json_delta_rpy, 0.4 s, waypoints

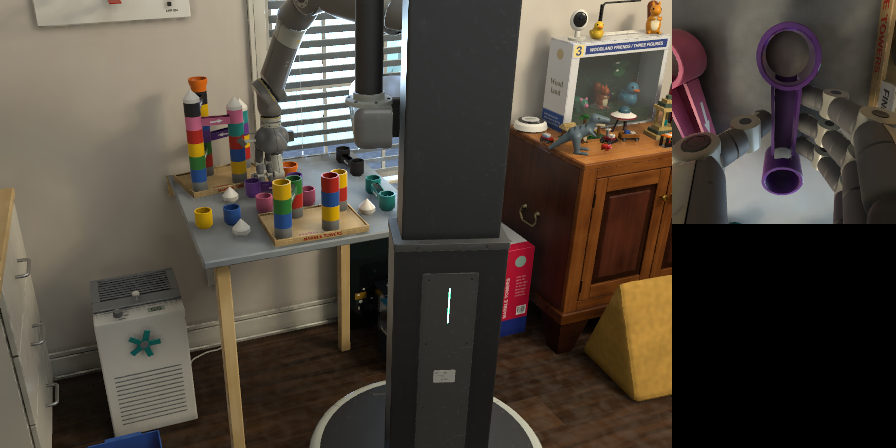R 582 393 763, 1 0 -100, 95 31 0, 22, tips 0 -23 175, 30 22 178, 0 22 178, -30 23 177. Base. Camera -1356 247 1526, 91 -2 -42, -2 -100 -1

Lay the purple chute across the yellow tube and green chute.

{"arm": {"position": {"x": -3.3, "y": -3.5, "z": 48.8}, "rotation": {"roll": 0.1, "pitch": -0.2, "yaw": 4.9}, "grip": 0.05, "thumb": {"thumb_x": 0.0, "thumb_y": 6.9, "thumb_z": -2.0}, "index": {"index_x": 0.0, "index_y": -5.3, "index_z": -1.8}, "middle": {"middle_x": 0.0, "middle_y": -5.0, "middle_z": -1.0}, "ring": {"ring_x": 0.0, "ring_y": -4.7, "ring_z": -1.5}}}
